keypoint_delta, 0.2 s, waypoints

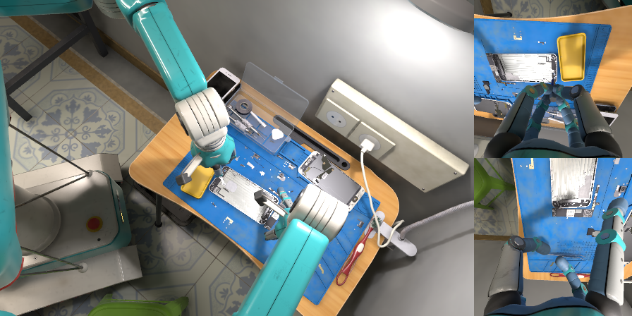R 142 704 105, 0 100 0, 99 0 16, 16, tips 0 -15 111, 93 0 111, 0 14 111, -95 0 110. L -10 692 255, 11 99 -2, -98 10 -18, 3, tips 0 8 123, 8 0 123, 0 -8 123, -9 0 124. Base. Camera 785, 4 93 36, 100 -5 0

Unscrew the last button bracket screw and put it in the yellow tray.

R500500500496501499505501501i503500496m500500500r499500499 L499501501507500491490502508t500490494i483502490m501517489r518502489 B500500500
